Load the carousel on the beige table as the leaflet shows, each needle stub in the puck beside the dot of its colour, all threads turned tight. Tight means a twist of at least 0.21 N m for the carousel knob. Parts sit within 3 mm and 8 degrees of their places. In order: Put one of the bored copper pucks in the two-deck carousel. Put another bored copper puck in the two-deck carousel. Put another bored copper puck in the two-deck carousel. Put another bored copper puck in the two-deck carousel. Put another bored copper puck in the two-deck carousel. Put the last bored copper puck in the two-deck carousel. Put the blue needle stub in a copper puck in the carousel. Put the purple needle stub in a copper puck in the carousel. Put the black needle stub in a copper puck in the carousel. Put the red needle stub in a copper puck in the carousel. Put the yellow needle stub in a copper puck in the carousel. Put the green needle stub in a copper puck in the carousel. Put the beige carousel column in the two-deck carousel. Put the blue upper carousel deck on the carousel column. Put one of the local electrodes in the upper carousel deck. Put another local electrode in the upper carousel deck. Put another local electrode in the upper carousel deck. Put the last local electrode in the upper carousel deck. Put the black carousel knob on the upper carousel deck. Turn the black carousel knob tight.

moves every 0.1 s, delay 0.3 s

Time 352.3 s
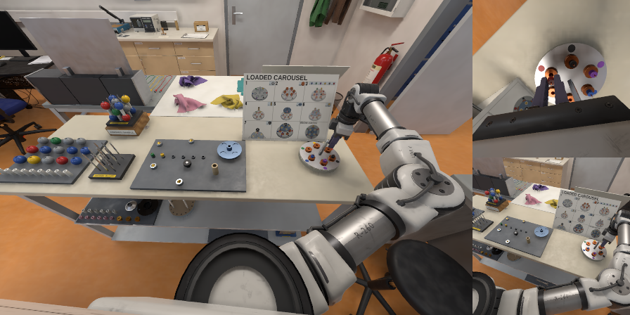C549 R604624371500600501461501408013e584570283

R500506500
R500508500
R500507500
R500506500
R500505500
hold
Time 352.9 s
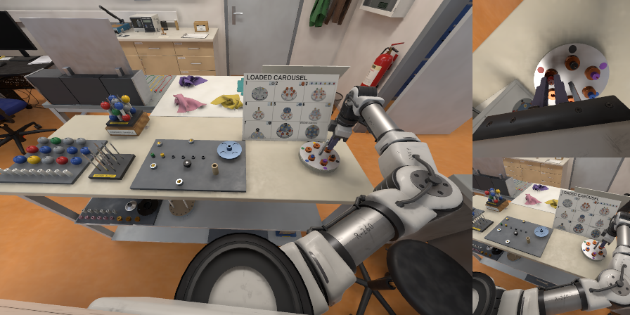C549 R604627371500600501461501408013e584571283

hold
hold
R499500500500500500513
hold
hold
hold
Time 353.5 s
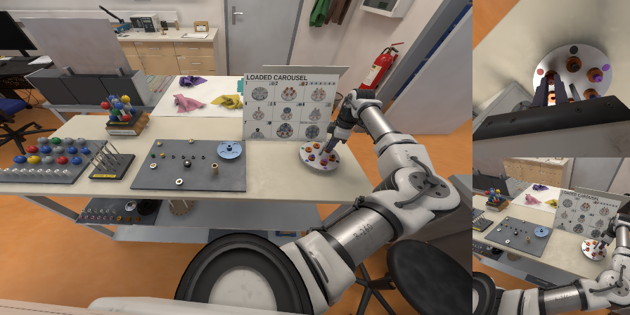C549 R604628371500600501461501408013e585572283

hold
hold
hold
R500495500
R500487500
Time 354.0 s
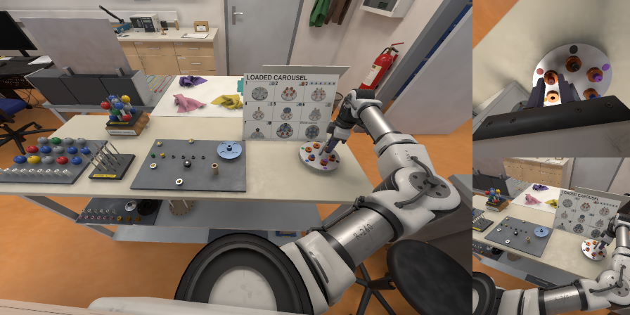C549 R604628371500600501461501408026e585572283

R499473501
R496462500
R488454500
R479453499
R467459499
R457469498
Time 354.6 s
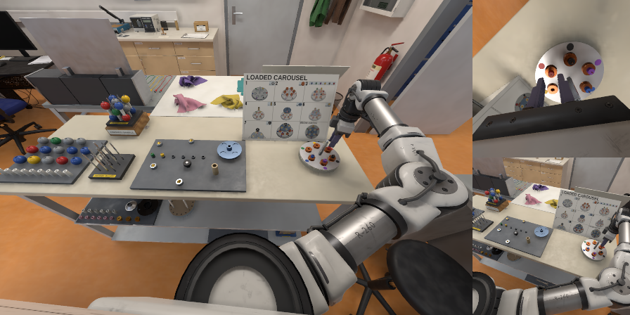C549 R603616371500600501461501408026e583565283

R449482498
R445492499
R443501499
R443505499
R443506498
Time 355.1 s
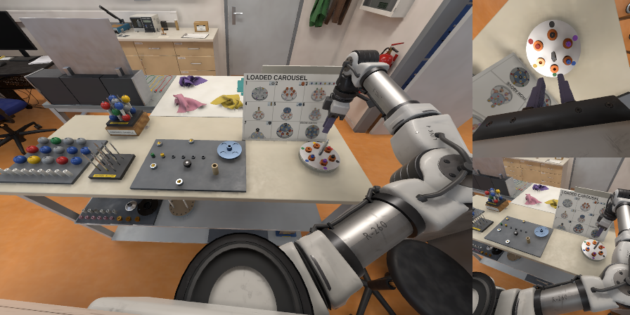C549 R583600370500600501461501408026e582556281

R443506498
R443506498
R443507499
R443507499
R443507498
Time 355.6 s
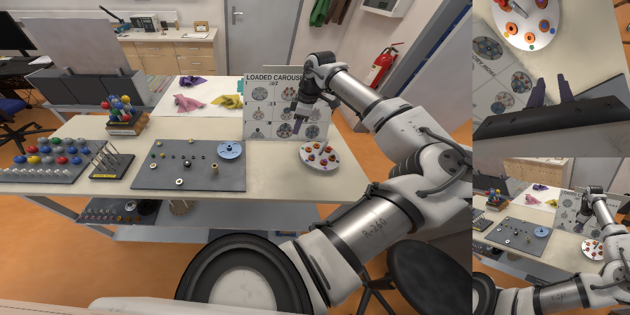C549 R551603369500600500461500408026e580555284

R443506498
R444506498
R444507498
R443507498
R443507498
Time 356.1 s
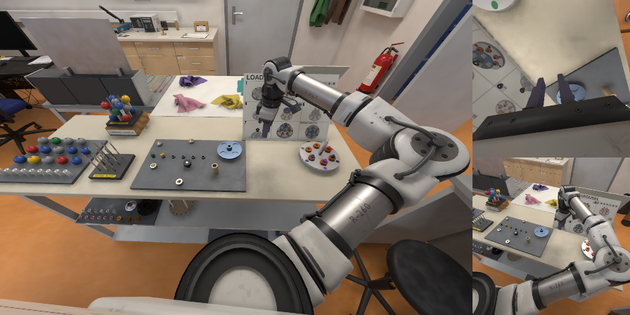C549 R521607368500600500461500408026e574554295

R443506498
R443507498
R443507498
R443507498
R443506498
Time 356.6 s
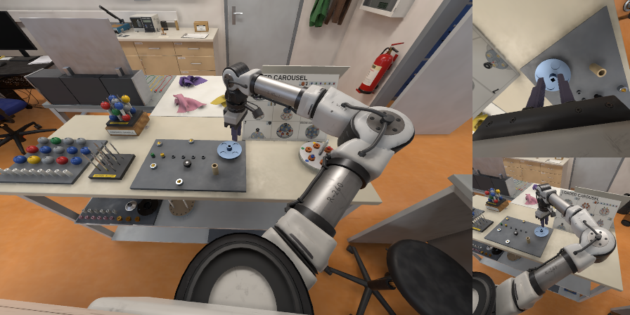C549 R492610367500600500461500408026e561553308

R443506498
R444507498
R443507498
R443507497
R443507497
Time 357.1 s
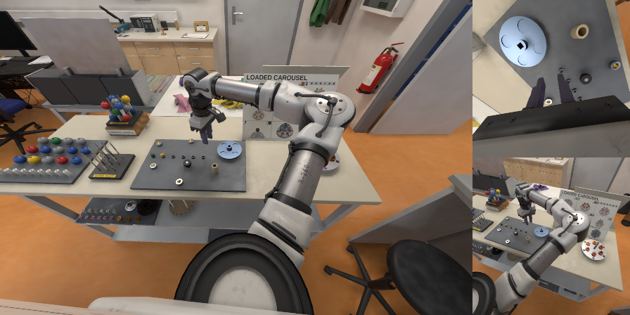C549 R463614366500600500461500408026e542553322

R444508498
R445510498
R447512498
R455514498
R465515498
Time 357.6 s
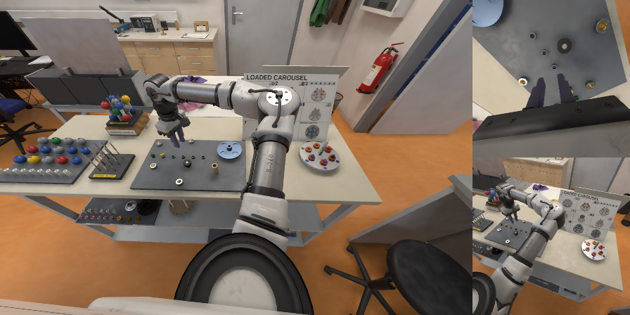C549 R434618364500600500461500408026e518556331

R480515499
R492513499
R499507500
hold
hold
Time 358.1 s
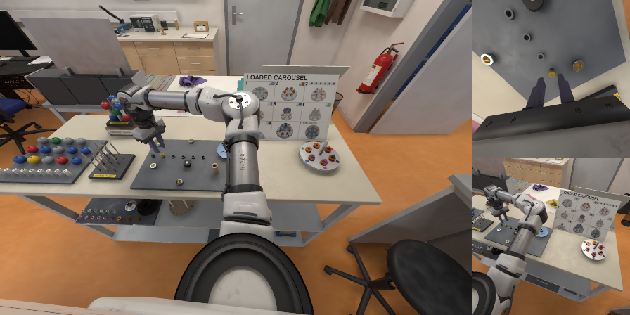C549 R419624364500600500461500408026e504561333

R500505500
R500510500
R501514500
R501514500
R500511500
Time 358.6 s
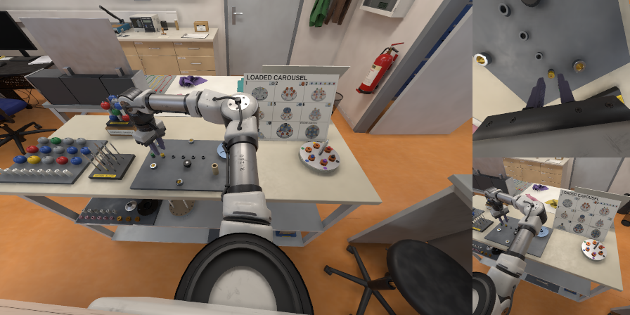C549 R419628364500600500461500408026e504562334

R499507500
R500504500
hold
hold
hold
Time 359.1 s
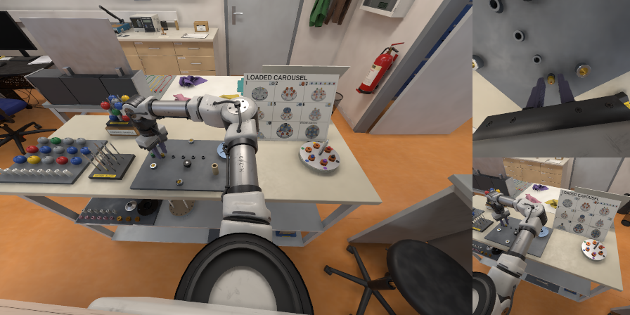C549 R419632364500600500461500408026e504564334

R500500500500500500474
hold
hold
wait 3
R500499500
R500494500
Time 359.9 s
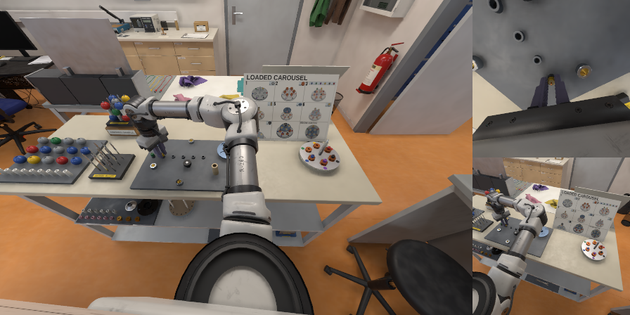C549 R419632364500600500461500408013e504564334

R500487500
R505478501
R513472501
R528473502
R542478504
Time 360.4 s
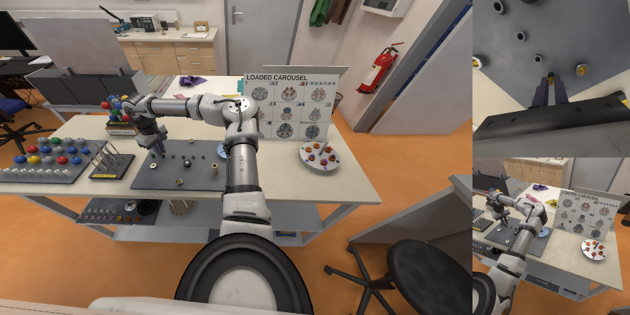C549 R420628364500600500461500408013e505562333

R552486505
R556492505
R558496504
R558498504
R558500504
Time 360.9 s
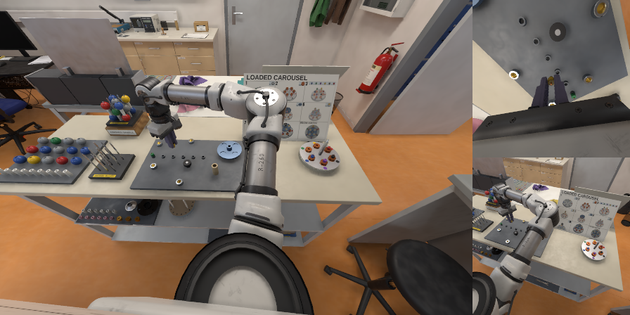C549 R444618366499600500461500408013e524556329

R558501505
R558501505
R558500504
R557500504
R557500504
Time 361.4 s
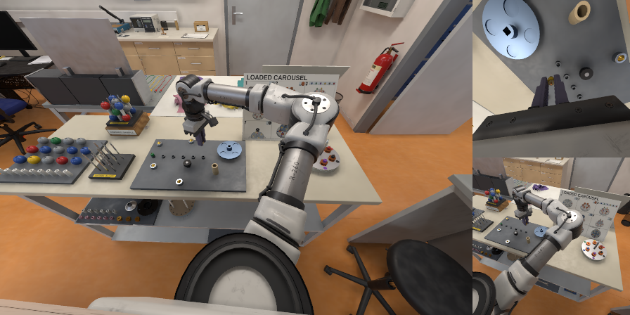C549 R474618368499600500461500408013e547555320

R558501505
R558501505
R558501505
R558500504
R558500504
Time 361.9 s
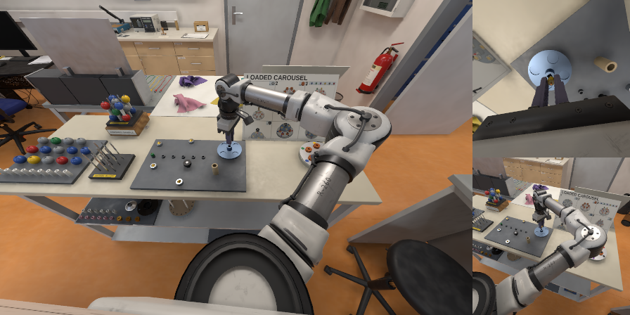C549 R503618370499600500461500408013e565556306

R558500504
R558501504
R558501504
R557501504
R557500504
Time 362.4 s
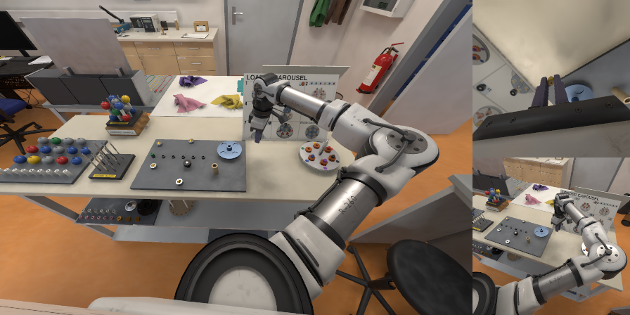C549 R530618373499600500461500408013e576558294

R557501504
R558501504
R558501504
R558501504
R556503504
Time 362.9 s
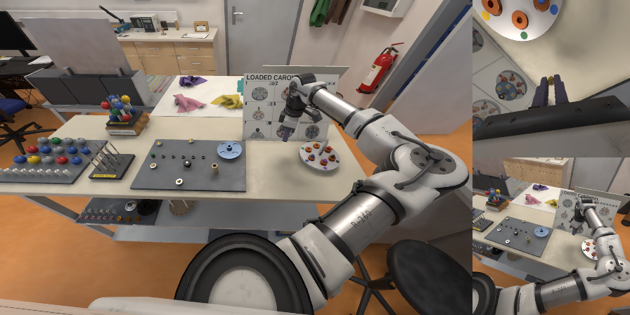C549 R563618375499600500461500408013e581561287

R554506504
R548509504
R538511503
R522511502
R509511501
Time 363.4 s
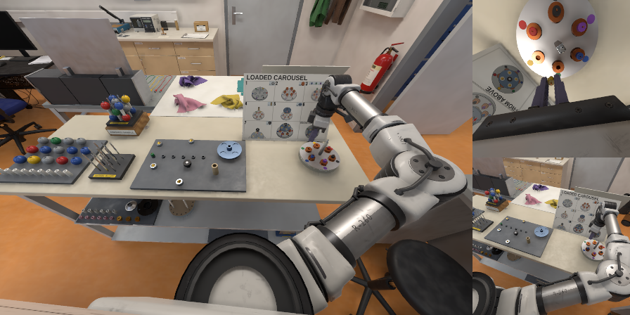C549 R590621377499600500461500408013e582565287

R502507501
R501503500
R500500500
hold
hold
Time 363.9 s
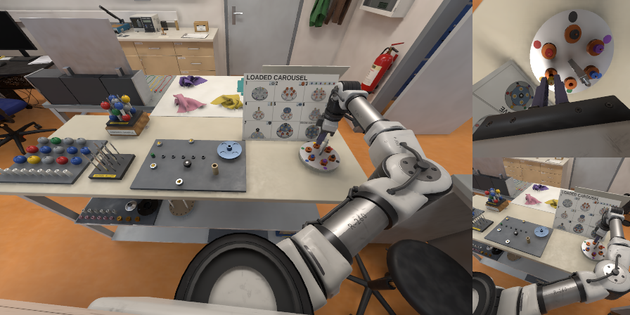C549 R594624378500600501461501408013e581567288

R500503500
R500506500
R500508500
R500507500
R500506500
R500505500
hold
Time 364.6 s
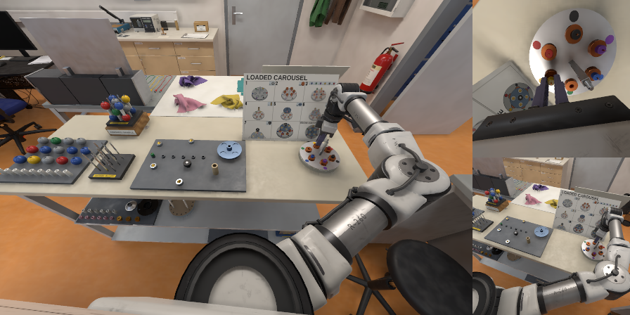C549 R594627378500600501461500408013e582569288

hold
hold
R500500500500500500513
hold
hold
hold
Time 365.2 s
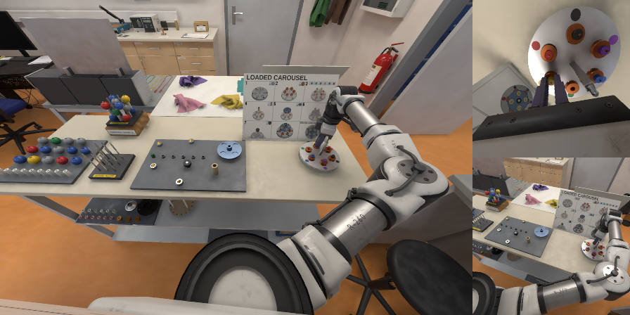C549 R594628378500600501461501408013e582569288

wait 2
R500497500
R499491500
R496485500
R489482500
R476483499
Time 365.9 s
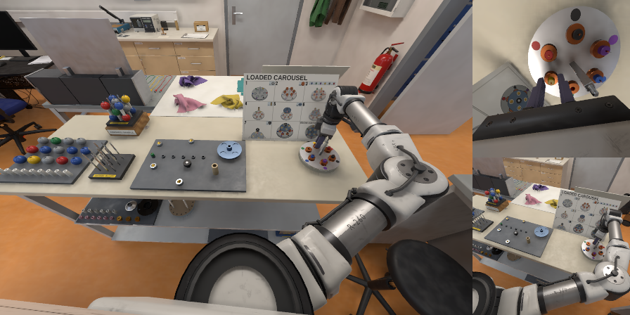C549 R594627378500600501461500408026e582569288

R462487497500499500500
R451492496
R445495497500498500500
R443498497
R442499497
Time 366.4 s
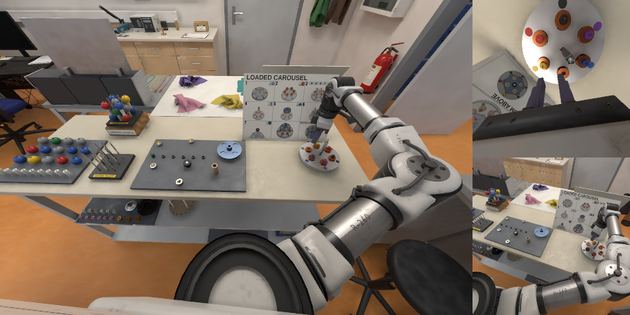C549 R579620377500600501462501407026e582564286

R442499496500499501500e495499509
R442499496
R443500496500499500500
R443499497500499500500
R443500496
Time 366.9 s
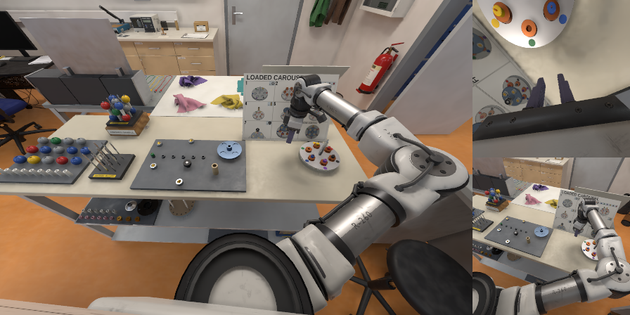C549 R553619375500600501464501407026e580562289

R443500496500498501500
R442500496
R442499496
R442500496499499500500
R443500497
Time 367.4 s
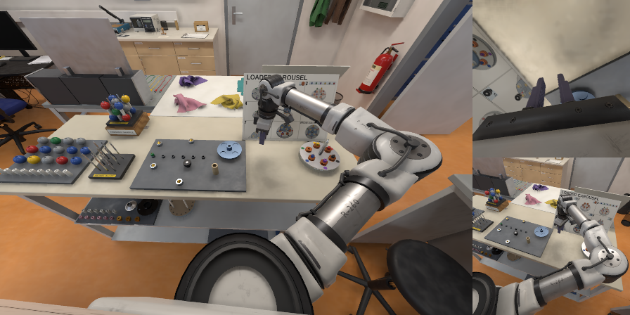C549 R523619372500600501466501406026e573559298

R442500496500498500500
R442500496
R442500496
R443500496500499501500
R443500496
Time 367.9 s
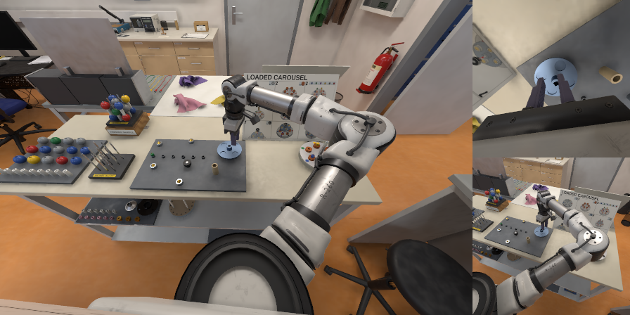C549 R491619370500600500468500405026e560557312

R443500496500498501500
R443500496
R442500496500499500500
R442500496500499500500
R443500496
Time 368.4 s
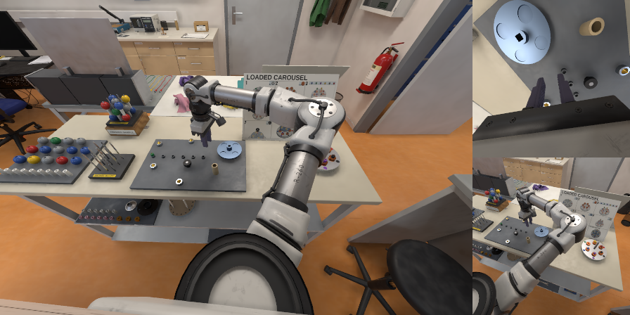C549 R464619368500600500470500405026e541557324

R443500496500499500500
R443500496
R443502495501498500500
R444504495
R450507496500499501500
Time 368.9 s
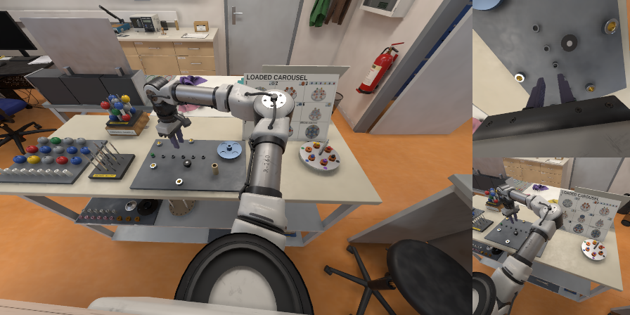C549 R432619366500600499472499404026e515558332

R459510497500499501500
R473512498
R487513499
R496510500
R499505500500499500500
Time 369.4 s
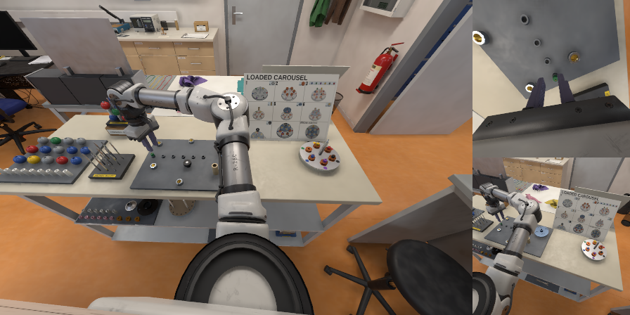C549 R410622364500600499474499403026e494562333

hold
hold
hold
R501504501
R501509501
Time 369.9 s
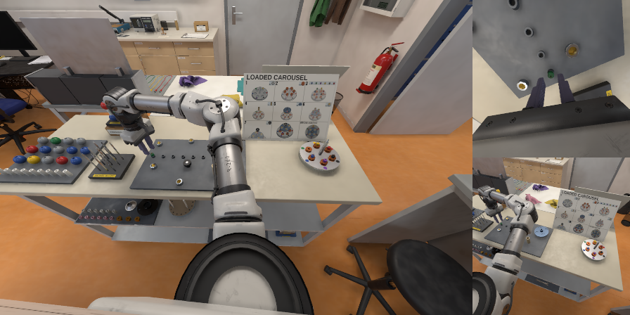C549 R408625364500600500475499403026e493563333

R501514500
R500514500
R500511500
R499507500
R500504500
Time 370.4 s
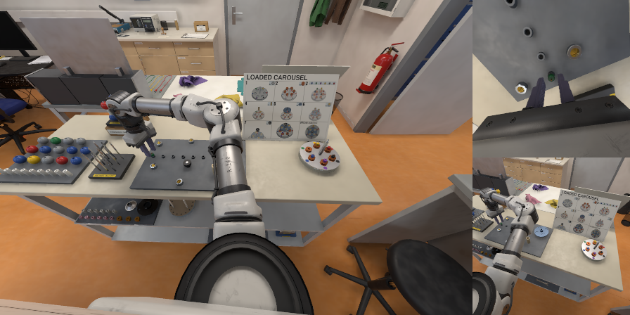C549 R408630364500600499475499403026e493565334

hold
hold
hold
R500500500500500500474
hold
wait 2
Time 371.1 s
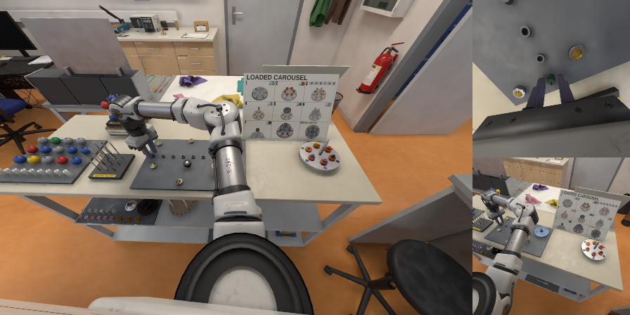C549 R408632364500600500475500403026e493566334

hold
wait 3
R500496500
R500491500
R503482500
R508474500
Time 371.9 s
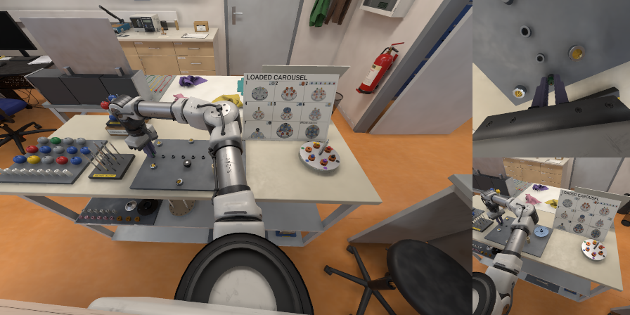C549 R408632364500600499475499403013e493566334

R520472501
R535476502500499500500
R548482503
R555489503500499500500
R557494502499499500500
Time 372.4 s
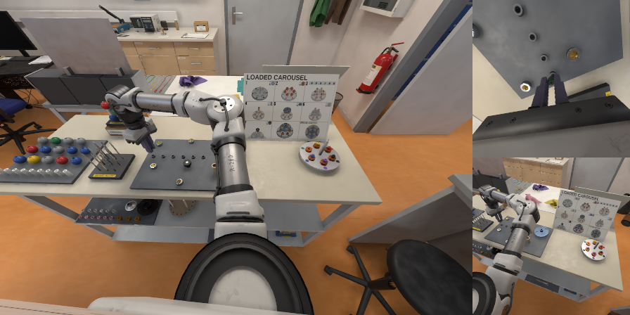C549 R416620364500600500475500403013e501560333

R557498502499499500500
R557499503500498500500
R558500503
R558500502
R558500502499499499500
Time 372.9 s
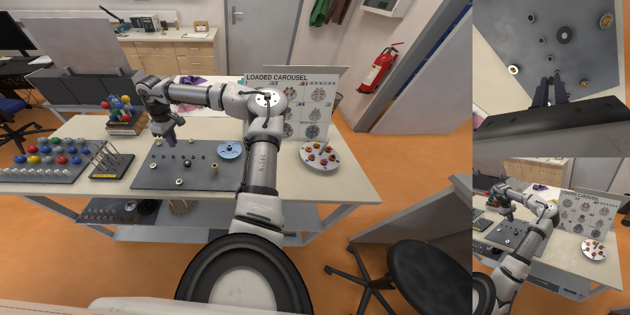C549 R442617365499600500477500403013e528556329

R558500503
R558501503500499500500
R558501502500499500500
R558500502
R558500502500498500500
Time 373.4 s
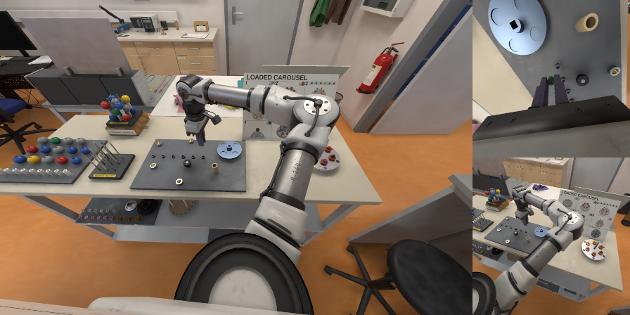C549 R474617367499600500479500402013e551556318

R558501502
R558501502500499499500
R557500503499499499500
R557500503
R558501502500499500500
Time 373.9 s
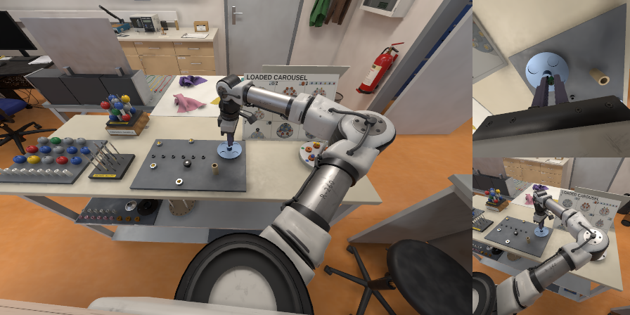C549 R501618368499600501482500402013e568558303

R559501502
R558500502500499499500
R557500502500498499500
R557501502
R558501502500499500500
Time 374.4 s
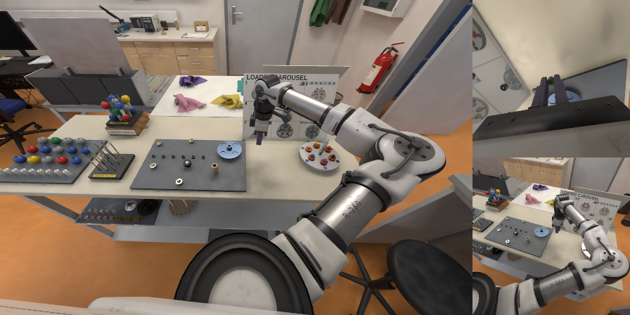C549 R534618369499600500483500401013e578560290

R558502502
R558502502500499500500
R557504502
R552507502500499499500
R543510502500498499500
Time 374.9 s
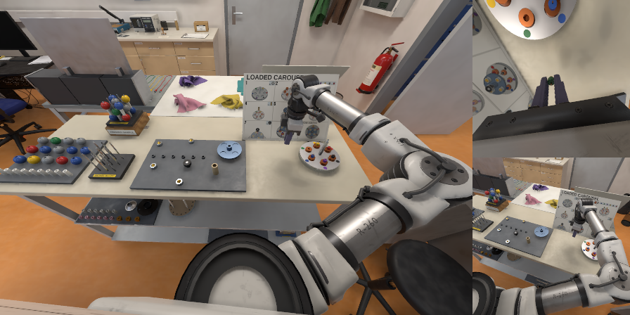C549 R560618371499600500485500401013e583563282

R530512501
R516512500
R505509500
hold
hold
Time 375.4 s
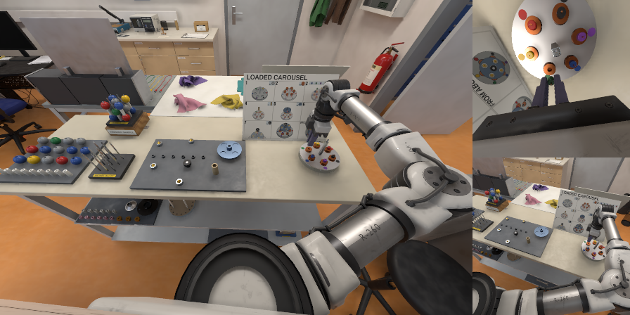C549 R582623372500600500488500401013e585566281

R500500500
hold
R500502500
R500505500
R500507500
R500507500
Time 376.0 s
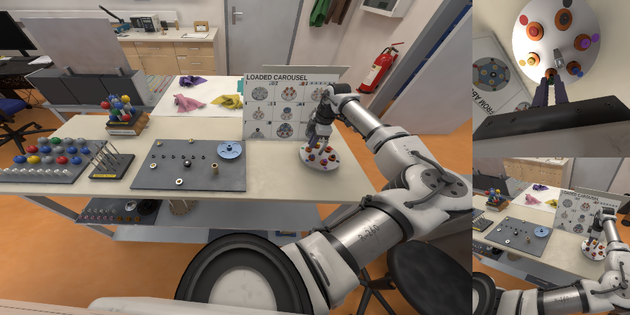C549 R583625372500600501488500401013e585567281

R500506500
R500506500
R500505500
hold
hold
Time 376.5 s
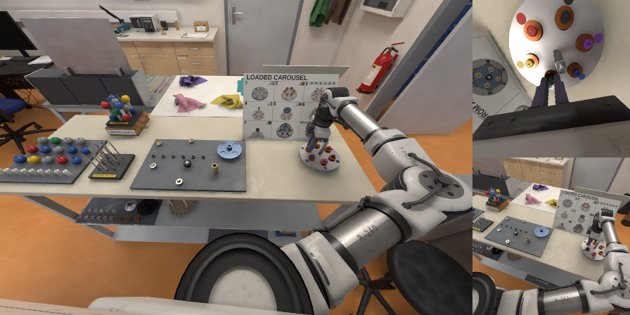C549 R583628372500600500488500401013e585569281

R500500500500500500523
hold
hold
hold
hold
hold
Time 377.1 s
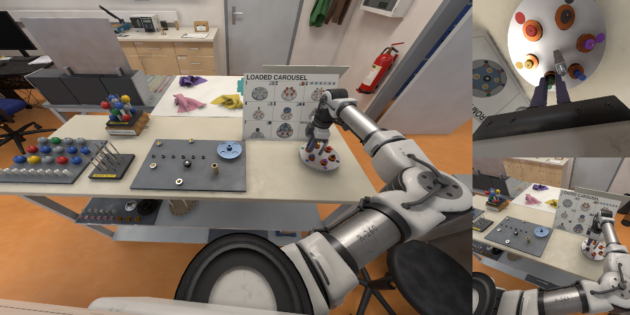C549 R583628372500600500488500401036e585569281

R500499500
R500494500
R499488500
R492482498
R482481495
R467483491
